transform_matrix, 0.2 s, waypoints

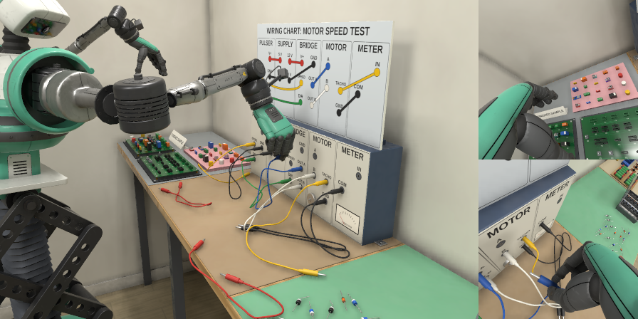R 461 -530 197, 24 24 -94, -6 -96 -26, 0, tips 16 36 124, 16 57 126, 7 45 62, -10 43 56, -22 42 51. L 512 113 353, 0 0 -100, -100 0 0, 96, tips 15 12 123, 21 -106 124, 4 -106 125, -13 -107 122, -28 -104 102. Base. Camera -320 -1164 510, 67 67 -31, 70 -71 -1
right matrix: 0.970 -0.062 0.235 0.461 -0.119 -0.965 0.235 -0.530 0.212 -0.256 -0.943 0.197; gripper: 0.000; thumb: 0.016 0.036 0.124; index: 0.016 0.057 0.126; middle: 0.007 0.045 0.062; ring: -0.010 0.043 0.056; little: -0.022 0.042 0.051
left matrix: 0.000 -1.000 0.003 0.512 -1.000 0.000 -0.003 0.113 0.003 -0.003 -1.000 0.353; gripper: 0.096; thumb: 0.015 0.012 0.123; index: 0.021 -0.106 0.124; middle: 0.004 -0.106 0.125; ring: -0.013 -0.107 0.122; little: -0.028 -0.104 0.102
base: 0.000 0.000 0.000

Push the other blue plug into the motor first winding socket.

right matrix: 0.937 -0.215 0.275 0.474 -0.282 -0.930 0.236 -0.529 0.205 -0.299 -0.932 0.185; thumb: 0.018 0.048 0.120; index: 0.018 0.045 0.122; middle: 0.007 0.045 0.063; little: -0.021 0.042 0.051
left matrix: 0.000 -1.000 0.002 0.512 -1.000 0.000 -0.004 0.113 0.004 -0.002 -1.000 0.353
